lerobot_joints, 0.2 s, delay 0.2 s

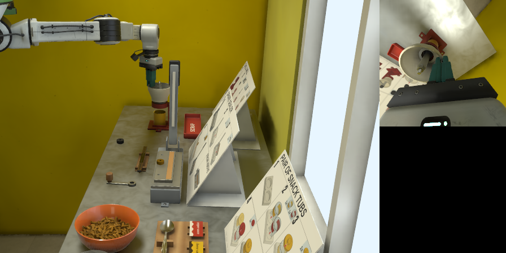R joints 21 90 -102 69 94 -79 32, 983 70 190, 0 -1 -100, -27 96 -1, 5. Torso joints 467. Base. Camera -92 -1597 790, 57 73 -38, 79 -61 2
{"j1.pos": 20.8, "j2.pos": 89.5, "j3.pos": -102.2, "j4.pos": 68.6, "j5.pos": 93.9, "j6.pos": -78.8, "j7.pos": 31.9, "grip.pos": 5, "t1.pos": 467.1, "forward.pos": 0.0, "left.pos": 0.0, "turn_left.pos": 0.0}

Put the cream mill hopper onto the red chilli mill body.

{"j1.pos": 20.7, "j2.pos": 88.7, "j3.pos": -102.4, "j4.pos": 68.4, "j5.pos": 93.2, "j6.pos": -78.3, "j7.pos": 32.0, "grip.pos": 0, "t1.pos": 467.1, "forward.pos": 0.0, "left.pos": 0.0, "turn_left.pos": 0.0}
